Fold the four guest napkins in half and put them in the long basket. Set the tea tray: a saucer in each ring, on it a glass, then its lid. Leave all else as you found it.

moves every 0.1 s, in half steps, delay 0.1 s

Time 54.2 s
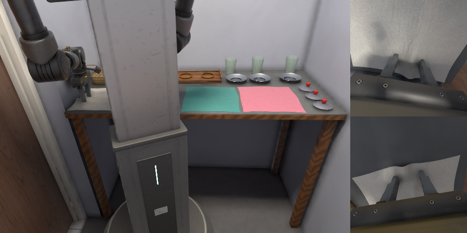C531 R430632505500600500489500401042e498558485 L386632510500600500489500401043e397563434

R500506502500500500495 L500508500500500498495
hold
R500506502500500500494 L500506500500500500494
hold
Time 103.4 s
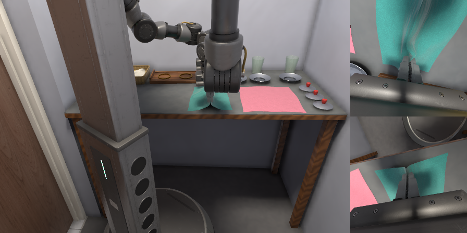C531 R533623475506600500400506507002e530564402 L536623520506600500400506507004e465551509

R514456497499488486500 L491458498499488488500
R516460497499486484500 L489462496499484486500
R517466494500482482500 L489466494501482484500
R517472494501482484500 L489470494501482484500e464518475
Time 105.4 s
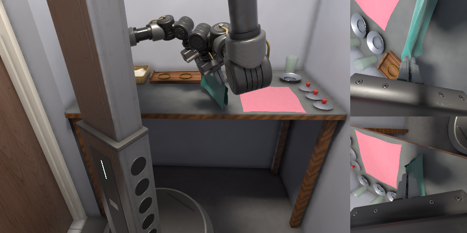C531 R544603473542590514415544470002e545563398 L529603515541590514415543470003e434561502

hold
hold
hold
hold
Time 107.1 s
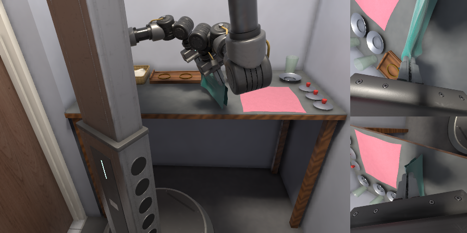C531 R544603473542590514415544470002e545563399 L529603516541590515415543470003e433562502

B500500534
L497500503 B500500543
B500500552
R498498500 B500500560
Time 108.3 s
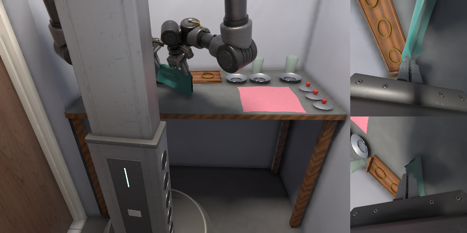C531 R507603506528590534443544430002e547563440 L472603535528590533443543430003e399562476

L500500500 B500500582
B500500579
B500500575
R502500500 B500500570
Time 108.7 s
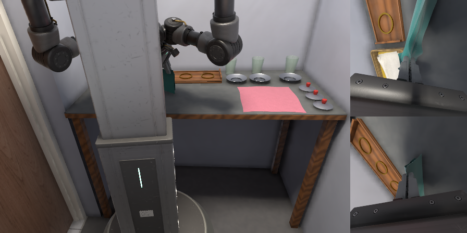C531 R487603514520590539461544419002e541563459 L446603534519590539461543419003e388562459

B500500561
L502500500 B500500554
B500500546
B500500536
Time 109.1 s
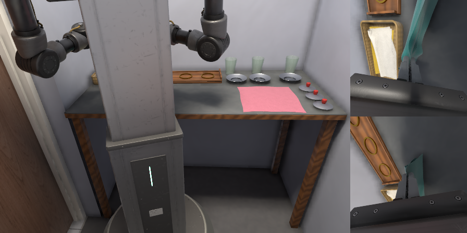C531 R471603516513590542475544414002e533563472 L428603529512590542475543413003e383562444

R502500500 B500500526
B500500517
L502500502500502500500
R502500500
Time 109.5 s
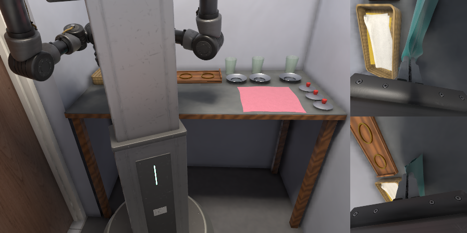C531 R465603516510590543481544412002e529563478 L421603526509590542481543412003e382562437

hold
hold
R500500500
R500500500500502500500
hold
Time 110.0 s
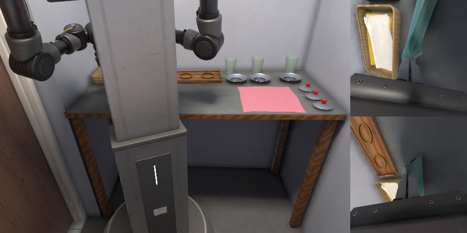C531 R465603516510590543481544412002e529563478 L421603526510590542480543412003e382562438

hold
hold
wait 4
Le517506486
Le530508477
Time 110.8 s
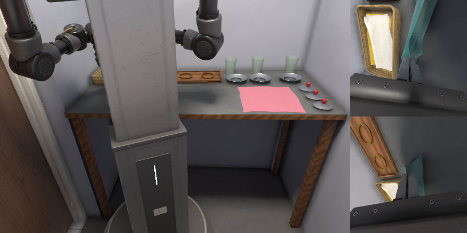C531 R465603516510590543480544412002e529563478 L421603526510590542480543412003e382562438

Le537510474
Le524506480
hold
hold
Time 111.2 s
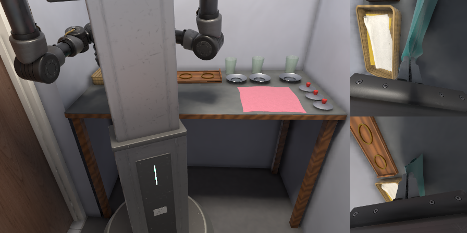C531 R465603516510590543480544412002e529563478 L421603526510590542480543412003e388563433

hold
hold
hold
hold
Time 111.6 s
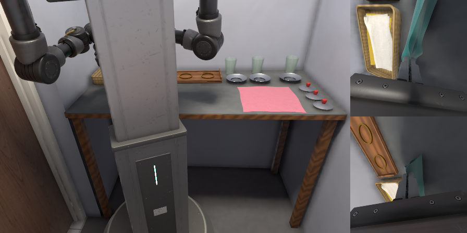C531 R465603516510590543480544412002e529563478 L421603526510590542480543412003e388563433

hold
hold
hold
hold
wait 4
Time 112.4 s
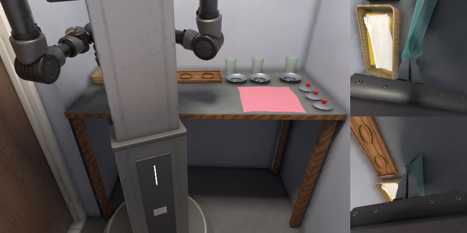C531 R465603516510590543480544412002e529563478 L421603526510590542480543412003e388563433

R493500506500498500500 L493500504
R484500512 L483500508500498500500
R472500520500496502500 L472500512500496500500
R465502526500494500500 L463500516500492500500
R458502532500492500500 L455500520500492500500
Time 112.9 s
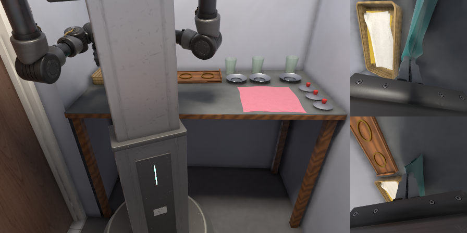C531 R463603518509590543481544412002e527563480 L418603527509590542481543412003e389563433

R452500535500490500500 L452500523500492500500
R450500535498490500500 L450500523500492500500
R450500535498490500500 L449500521500490502500
R454500532500492500500 L453500520500490502500
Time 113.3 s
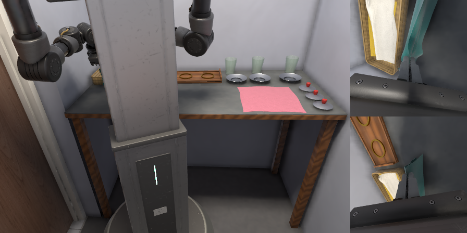C531 R454603524507590543486544411002e520561486 L410603531507590543486543411003e389563435

R460500531500494502500 L457500519500492500500
R468500523500494502500 L466500515500494500500
R477500517 L475500509
R488498509 L487498505
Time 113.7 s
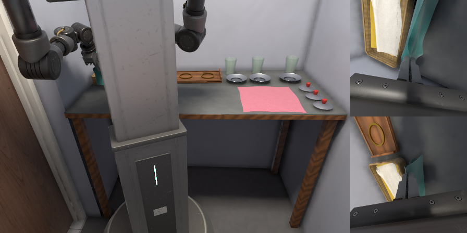C531 R446604530505590543490544411002e514558493 L401604535505590543491543410003e388563437

hold
hold
hold
hold
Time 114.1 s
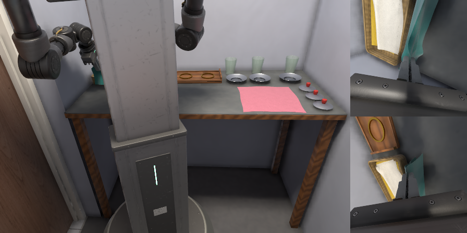C531 R444603531504590543491544410002e512557495 L400604536504590543491543410003e388562438

hold
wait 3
L500498502
L501496506502500500500e510502498
L502494512504500499500e526504497
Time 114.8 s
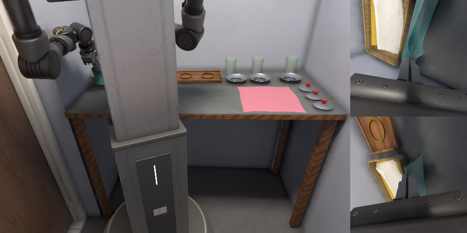C531 R444603531504590543491544410002e512557495 L400603536504590543491543410003e388562438

R500500500 L505494513e541504493
L502494510502500502500e549504492
Le553502491
L497500497e553502489
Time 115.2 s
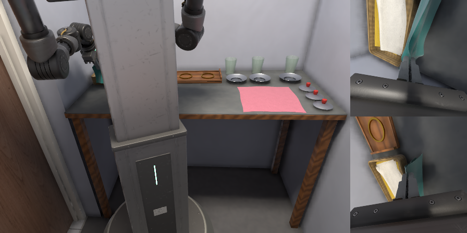C531 R444603531504590543491544410002e512557495 L400602538504589545491545411003e398563437

L498504490498498500500e547500490
L497506486496498501500e537500492
L497506486496500501500
L498504492
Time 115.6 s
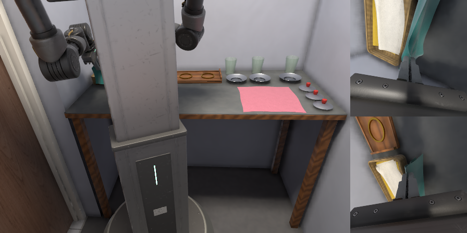C531 R444603531504590544491544411002e512557495 L400603536504590544491544411003e405563436

hold
hold
hold
hold
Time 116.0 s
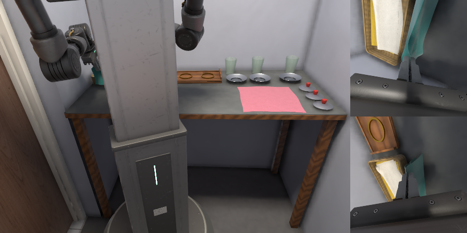C531 R444603531504590543491544410002e512557495 L399604535504590543491543410003e406563435

hold
hold
hold
hold
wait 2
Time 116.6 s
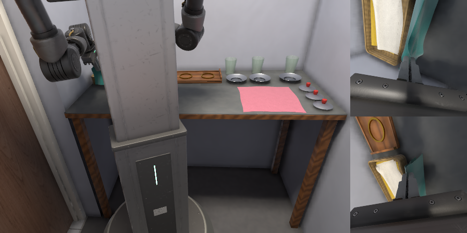C531 R444603531504590543491544410002e512557495 L399604536504590543491543410003e406563435

hold
R495502503500498498500 L495500503
R489502504 L489500506500498498500
R479502508 L480500510
R474502512 L476500513
R469500519 L471500518
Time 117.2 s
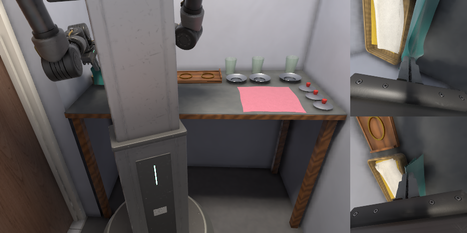C531 R442604532504590543492544410002e509556497 L397604537504590543492543410003e407563437

R470502521 L470502521
R473504526 L473504526
R480506531 L480504533
R489504537 L491506535
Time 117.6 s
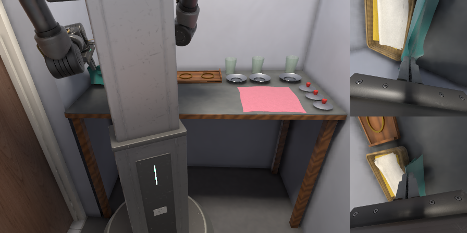C531 R437604536505590543492544410002e505553501 L392604540504590543492543410003e407562441

R498506539498498500500 L498506537
R504506540 L502506536
R504506540 L504506536500498502500
R504508538 L504508536
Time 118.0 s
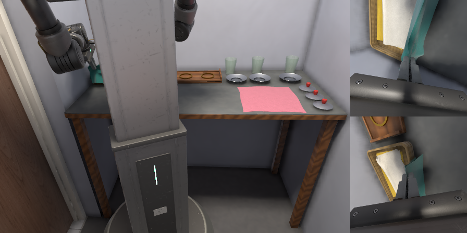C531 R435605544504590543493543410002e504550507 L391605548504590543492543410003e405560448

R504508538500498500500 L504508536498498500500
R504510538498498500500 L504508536
R504512538 L505510534498498500500
R504514538500498500500 L503514534500496500500
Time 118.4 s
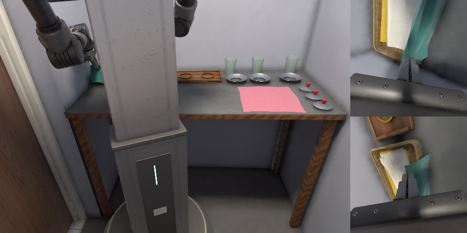C531 R436607551504590542493543410002e504547512 L391607555503591542493542410003e403558455

R504514538500496500500 L503514534
R504514536 L503516532
R503516534 L503516532500498500500
R504516536500498502500e496478528 L503516532
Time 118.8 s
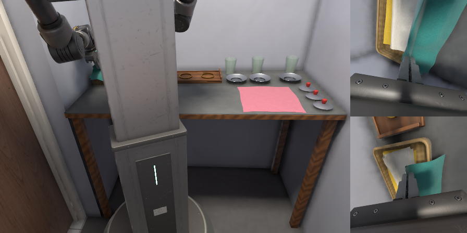C531 R437610559503591542495542409002e504542518 L392610562503591542494542410003e402554463

R504518536 L503516532500498500500
R504518536500498500500 L503518532500498500500
R505520532500498500500 L503520532
R503520532 L502522530
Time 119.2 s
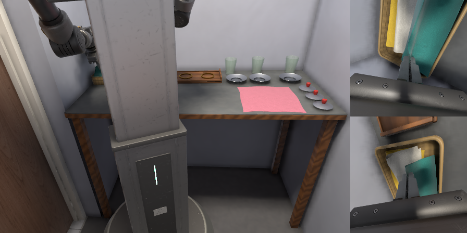C531 R437614565502591542496542409002e503539522 L393613567502591542495542409003e402552468

R504524530500498500500 L502522528
R501524526 L503522526
R503522522 L503522524
R501518516 L502518518
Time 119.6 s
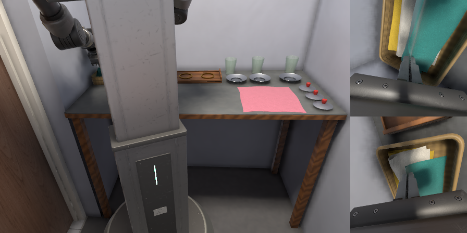C531 R438619572502591542497542409002e499536524 L393618574502591542496542409003e400546477

R501512514 L501512514
R502506508 L501506506
hold
hold
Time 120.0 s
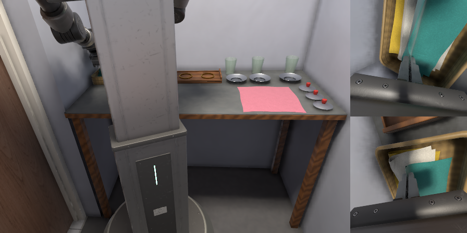C531 R438621574502591542497542409002e498535524 L394621576502591542496542409003e399543481

hold
hold
R500500500500500500518 L500500500500498500517
hold
hold
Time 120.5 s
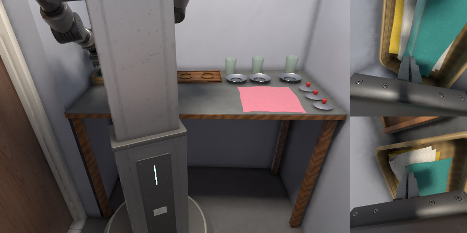C531 R438621574502591542497542409005e498536524 L394621576502591542496542409003e400543480

hold
hold
hold
R500500500500500500520 L500500500500500500521
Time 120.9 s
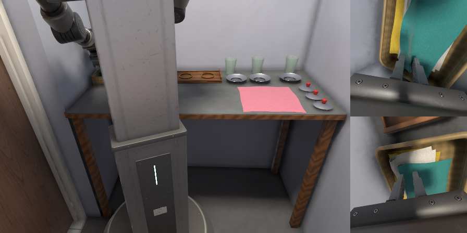C531 R438621574502591542497542409020e498536524 L394621576502591542497542409020e400543480

hold
hold
hold
hold
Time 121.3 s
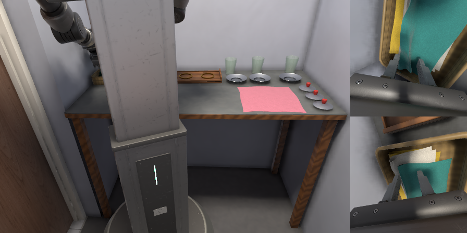C531 R438621574502591542497542409040e498536524 L394621576502591542497542409041e400543480

hold
R500488498 L500488498
R499474496 L500474498
R499456496 L499456496
R500446492500502500507 L500444492500502500507
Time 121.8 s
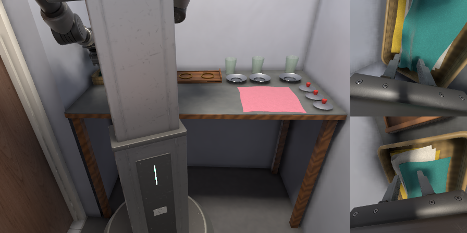C531 R438618574502591542497542409040e499536524 L394618576502591542496542409041e400544479

R505442474 L505442476
R510448453498502500518 L510450459498504500515
R515464437498504500500 L514466442498504500500e504536440
R517478427496506501508 L516478433496506501508e495538436
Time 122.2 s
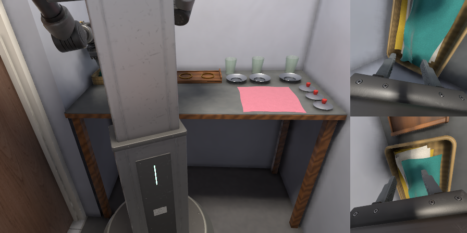C531 R439608568502591542495542409058e504538524 L395607571503591542495542409058e402549472

R518490421496506499500 L520490428496506501500e496536433
R517494419496506499506 L520494428496504501506e503534436
R517496419496504499500 L519498426496504499500e508528433
R520500420496502501504 L519500424496502499504e509526435
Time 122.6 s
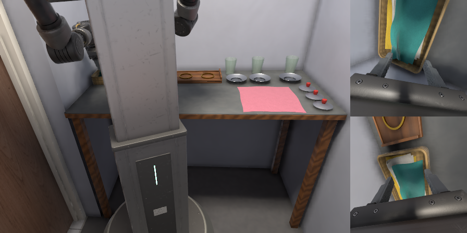C531 R443605553503592539492539408072e508547513 L398605557503592540492540409072e402556459

R520502420496502501500 L518502423494502499500
R518504423496502499503 L518504423494502501503
R515504427496502499500 L518504429494500501500
R515504435496500499500 L515504435
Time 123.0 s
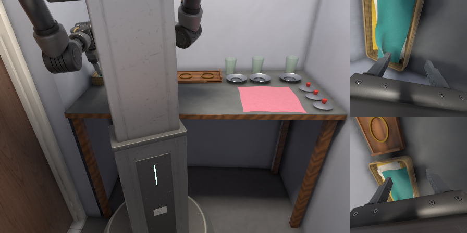C531 R447605538503593537491537407079e509556497 L402605542504593536490537407079e403561447

R512502448496500501500 L512504448496500501500
R509502463 L508504461
R506502480 L506502480
hold
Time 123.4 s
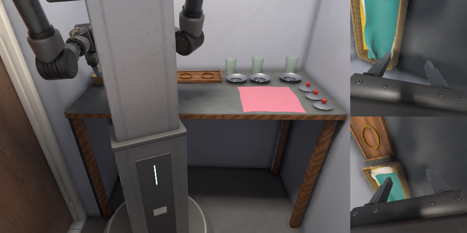C531 R449606529503594535491535407079e510560486 L404606533503594535490535407079e402563437

hold
hold
hold
R500500498 L494502509500500498492
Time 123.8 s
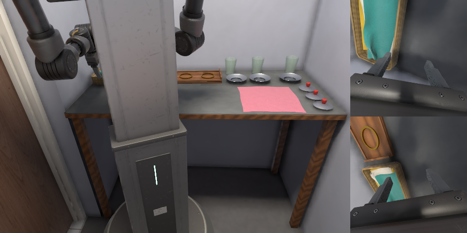C531 R449606528503594535491535407079e511561485 L404606533503594535490535407079e402563436

L486502519502500498476
L477504536503500497500
L469506547506500499467
L463508559506500501500
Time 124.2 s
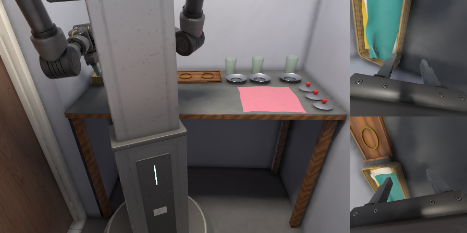C531 R449606528503594535491535407079e511561485 L400607539505593536491537407042e405562441

L460510562506498501481
L465516565506500501500
L469524566508500498497
L479534564508500500500
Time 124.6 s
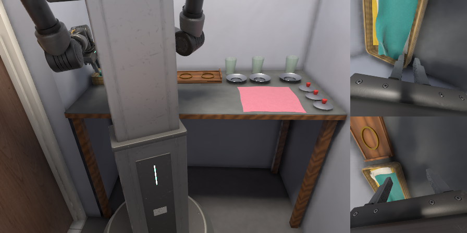C531 R449606528503594535491535407079e511561485 L394610551505592540491540409020e404559452

L489540562508498500500
L496542556508498500500
L499538551508500498500
L499532543508500498500
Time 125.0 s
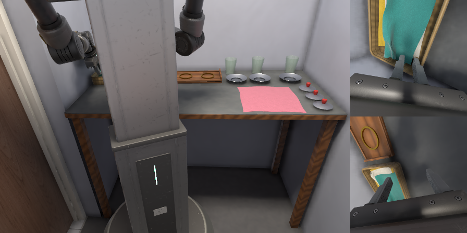C531 R449606528503594535491535407079e511561485 L392617561505590544492544411020e402556460

L500522537506500501500
L501514533506500501500
L503508532
L503506534506500499500
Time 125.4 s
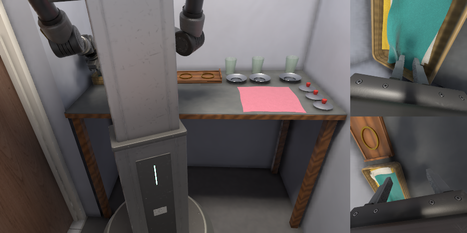C531 R449606528503594535491535407079e511561485 L392621568505588548492548413020e401552467

L504506536
L504506536506500499500
L504504536506500501500
L503508534506500501500
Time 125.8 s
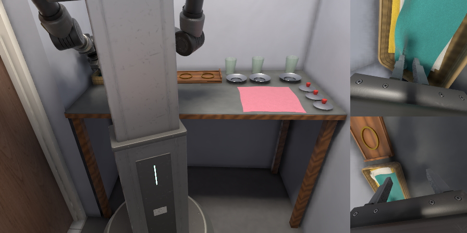C531 R449606528503594535491535407079e511561485 L393622575506586551492551414020e399548474

L503508534506500499500
L503510534506500499500
L502508530506500499500
L499506523
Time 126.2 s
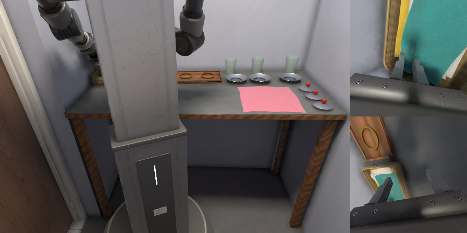C531 R449606528503594535491535407079e511561485 L393625582506584554492555417020e396538486

L501502512502500500500e486444550
L503500505502500500500e493462532
hold
hold
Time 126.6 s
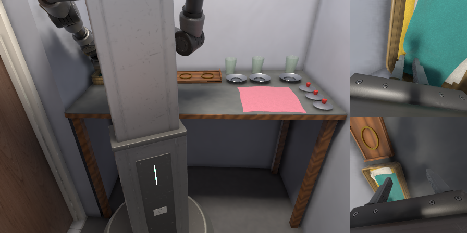C531 R449606528503594535491535407079e511561485 L394625584506583556492556417020e394530493

hold
hold
hold
L500490500498500500503e522536469
L500474498497500503509
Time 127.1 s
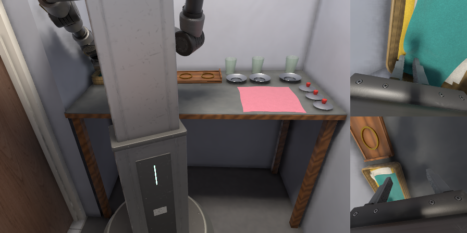C531 R449606528503594535491535407079e511561485 L394625584506583556492556417020e394530493

L502454489492500502500
L504436481490500502512
L505434458488498501500e524558429
L513442436486500501511e505562417
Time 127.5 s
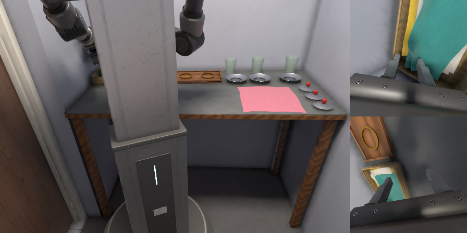C531 R449606528503594535491535407079e511561485 L394616582505586551492551414040e402541483

L517458415486500501500e491562410
L518468404486500503510e491554412
L517478398488500502500e496548413
L520484400488500501509
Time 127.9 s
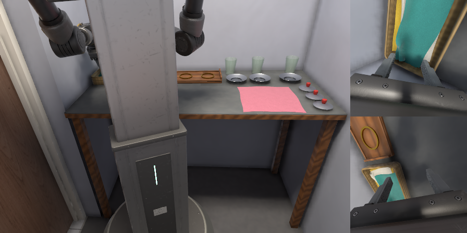C531 R449606528503594535491535407079e511561485 L397607565504590543491543410061e402552466

L520492402490500500500
L522498401490500500507
L521504406492500502500
L518504412494500501503
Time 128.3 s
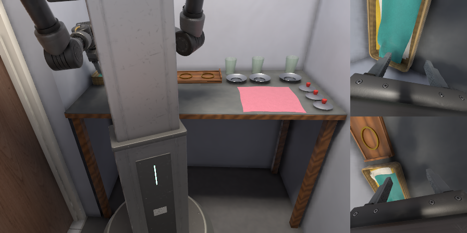C531 R449606528503594535491535407079e511561485 L401606546503593537491537408077e403560450

L516506429494500501500
L511504447
L506502472
hold
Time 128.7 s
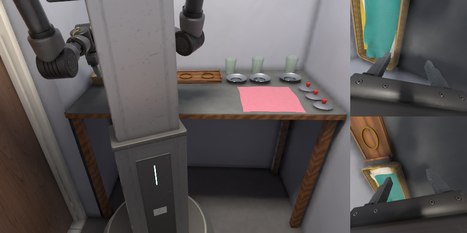C531 R449606528503594535491535407079e511561485 L404606533503594534491534407080e402563438

hold
hold
B500500499
B501500495
B501500488
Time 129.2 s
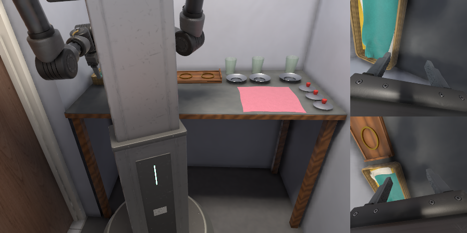C531 R449606528503594535490535407079e511561485 L404606533503594534491534406080e402563437

B502500480
B503500473
L502500502 B504500466
B505500459
